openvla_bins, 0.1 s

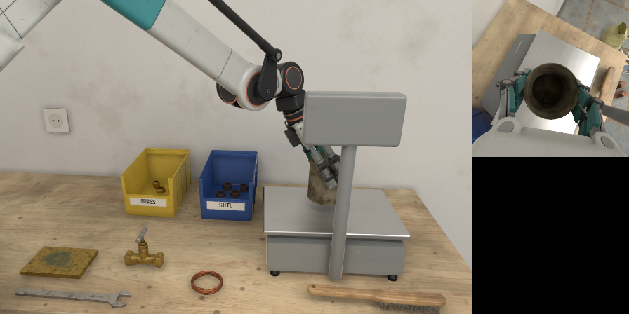R 221 33 947, 49 78 38, 14 36 -92, 82. Camera 573, 0 -93 -36

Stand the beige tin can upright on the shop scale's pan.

128 132 130 128 128 128 154
